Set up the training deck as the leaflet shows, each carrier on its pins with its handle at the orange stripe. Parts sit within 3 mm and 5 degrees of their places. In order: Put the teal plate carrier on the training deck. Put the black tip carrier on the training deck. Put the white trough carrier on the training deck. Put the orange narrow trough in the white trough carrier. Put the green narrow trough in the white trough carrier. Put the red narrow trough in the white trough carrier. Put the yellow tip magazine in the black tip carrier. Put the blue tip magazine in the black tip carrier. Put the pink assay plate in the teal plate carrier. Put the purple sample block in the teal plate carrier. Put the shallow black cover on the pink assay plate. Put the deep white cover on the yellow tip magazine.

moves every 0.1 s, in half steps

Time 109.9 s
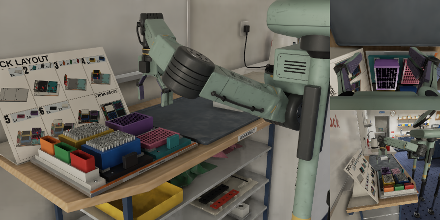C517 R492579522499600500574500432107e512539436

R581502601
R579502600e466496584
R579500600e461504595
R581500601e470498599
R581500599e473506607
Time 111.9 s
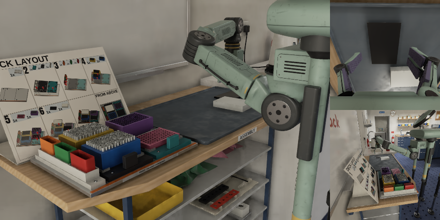C517 R571588616500600499574500432107e528539538

R501524506
R500512502
hold
hold
hold
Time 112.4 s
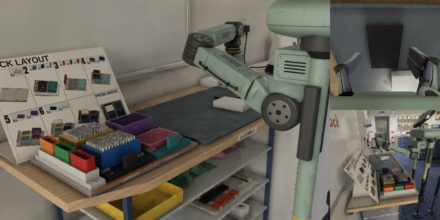C517 R572592617500600500574500432107e528541538

R498506500
R498516500
R498530500
R500536502
R500532500
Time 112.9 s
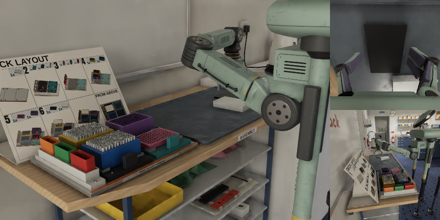C517 R572598617500600500574500432107e527543539

R500520500500500500473
R500510500
R500504500
R500502500
hold
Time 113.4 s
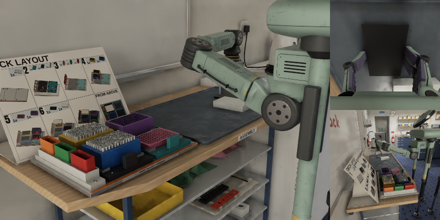C517 R572600617500600500574500432089e526544539

hold
hold
hold
R500488500
R498472498
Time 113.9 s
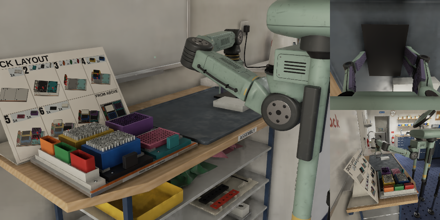C517 R571598617500600500574500432088e526544539

R495446491
R489428479
R475420455
R461428429
R448446408e442496423
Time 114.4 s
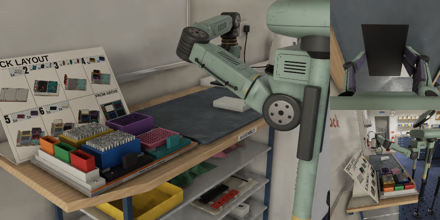C517 R565580606500600501574501432088e523535529

R445468397498500498500e435514416
R440486392
R440494390
R440500392
R440502392
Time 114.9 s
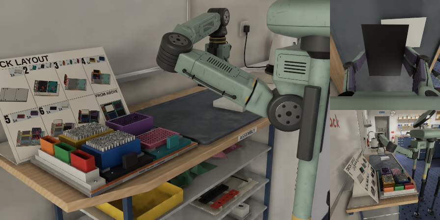C517 R549577577500600501574500432088e507538504

R437502388e470508379
R440500390e480508378
R440500390
R440502390
R440502390e505524378
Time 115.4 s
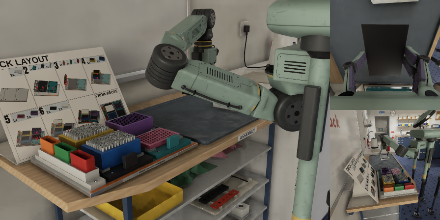C517 R533577552500600501574500432088e501543471

R440500390e525502369
R439500388e539496367
R442500389e554490371
R440502390e557502379
R439500388e567500387
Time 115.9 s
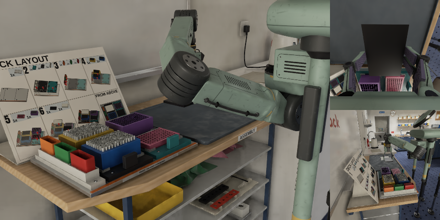C517 R515577520501600501573500432088e510543437

R440500390e572498399
R440500392e576494412
R440504392e582488421
R440510393e573500433
R443518399e565504446
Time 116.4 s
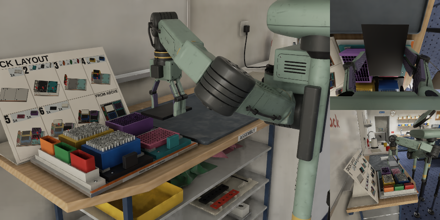C517 R500578494501600501573500432088e530543413

R448530406e558506455
R464538432e538512468
R478542461
R489540481
R495532495
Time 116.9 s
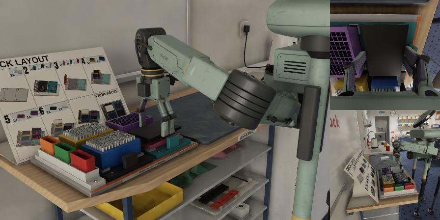C517 R492588479501600500573499432088e538548404

R500516500
hold
R500500500
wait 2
R500502500
R500504500
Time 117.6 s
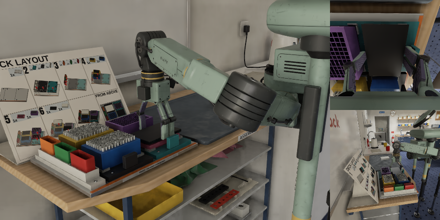C517 R491590479501600500574500432088e538549404

R500508500
R500510500500500502500
R500512500
R500510500
R500506500
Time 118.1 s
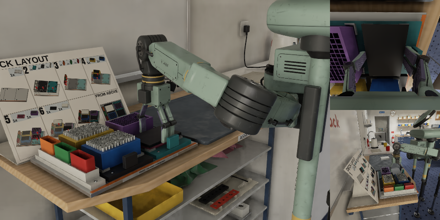C517 R491592479500600500574500432088e538550404

hold
hold
R500500500500500500514
R500500500500500500511
hold
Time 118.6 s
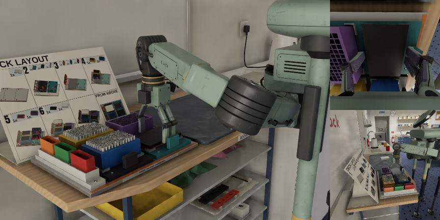C517 R491593479500600500574500432099e538550404

hold
R498494500
R498482500
R502460502
R505434503
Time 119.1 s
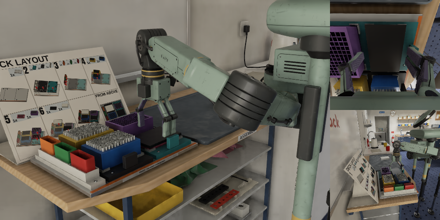C517 R492587479500600500574500432100e538548404

R522436527500506500508
R550460564500514500500
R572486591500522500500e471470535
R581496601500532498500e462470542
R581498601500542498500e451476552
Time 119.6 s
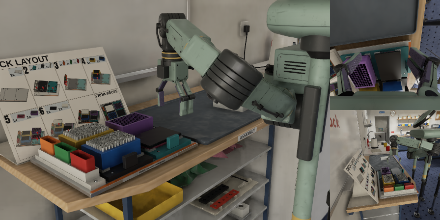C517 R505579495499600500562500422107e533540412

R581500599500548498500e442480561
R581502601502554498500e430492573
R582502603502558498500e412512592
R581502601502558498500e416510605
R581500601502560500500
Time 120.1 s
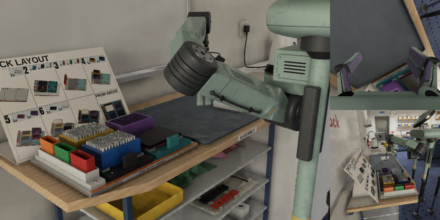C517 R527579521500600499518499402107e514538434

R581500599502560500500
R581502599502560498500
R579502602500558498500e457500648
R579500602502556500500e466510656
R581502601502552500500
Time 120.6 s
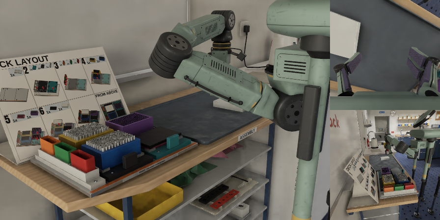C517 R549579547500600499465499406107e504535472

R579506598502546500500
R577514596502540500500
R569526589502532498500e513530630
R557536573502520498500e512540607
R542544553502510500500e511530573
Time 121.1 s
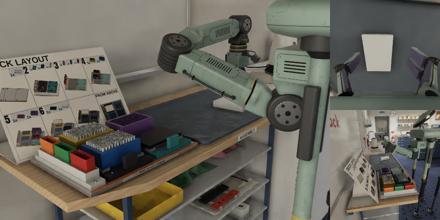C517 R569584570500600499437499422107e507539506

R523540531
R510534515
R503524506
R500512502
hold
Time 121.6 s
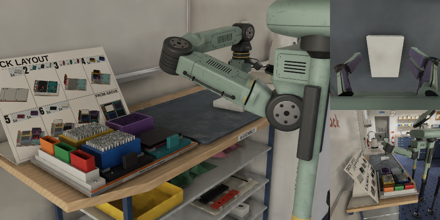C517 R572591574500600500436499423108e508541512

hold
R500508500
R500516498
R498526498502500498500
R498532500
R500528500
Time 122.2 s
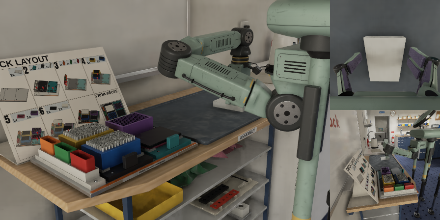C517 R572596574501600500436501423107e507544511

R500518500500500500473
R500510500
hold
hold
hold
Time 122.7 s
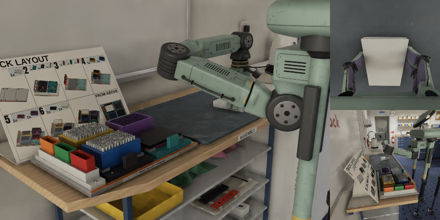C517 R572599574501600500436501423089e506545511

hold
hold
hold
R500488500500500500490
R500472498
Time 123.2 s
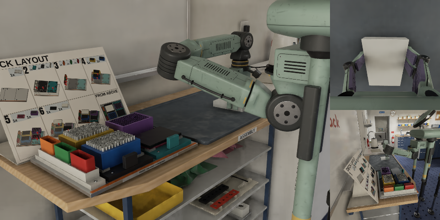C517 R572598574501600500436501423088e506545511

R495446495
R486428488
R470414472498496500500
R451416455498492500500
R430430435500486500500
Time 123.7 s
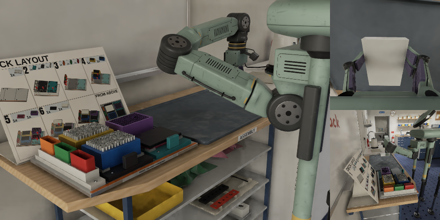C517 R566579569501600500438501421088e506539503

R416454423500478500500
R409478418498472500500
R407492416496468501500
R407500416496464501500e495518380
R407500416498460500500e513498369
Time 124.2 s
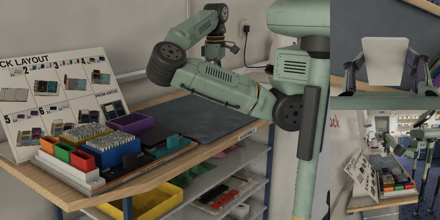C517 R542573548501600501461501408088e501542473

R407500416498458502500e527488369
R407500418498458502500e530500385
R406502421498456500500e537500394
R404502421498454500500e550484400
R403500419498454502500e550488412
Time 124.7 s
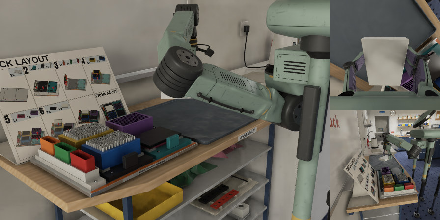C517 R519573529501600501495501400088e509541441

R401500419500454502500e540504428
R402500421500454502500
R404500423498456502500
R404500421498458500500
R406502423500460500500e526498470
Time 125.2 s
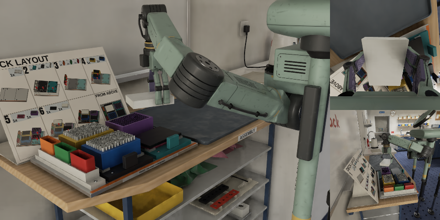C517 R493573509501600501536500407088e517543426

R404502421498462502500e535474475
R406500421498464502500e528476484
R404500421498466502500e513490492
R404504421500470502500
R406508423498474502500
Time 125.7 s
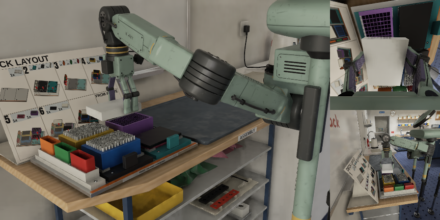C517 R467573488501600501565500424088e522540422

R415514427498480502500
R431522441498488502500
R452528460
R475530481498498502500
R491526495
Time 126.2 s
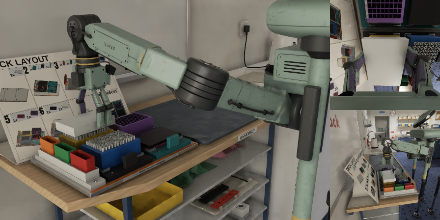C517 R449579472500600501574500433088e519544423

R498518502
hold
hold
hold
R500504502
R500508502
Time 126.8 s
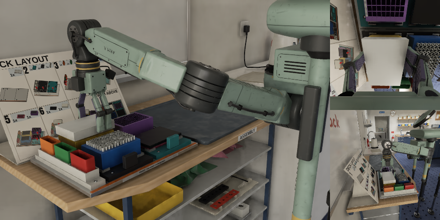C517 R449581473500600500574500433088e519545422

R500512500502500502500
R500514500
R502516500
R500516500
R500510500
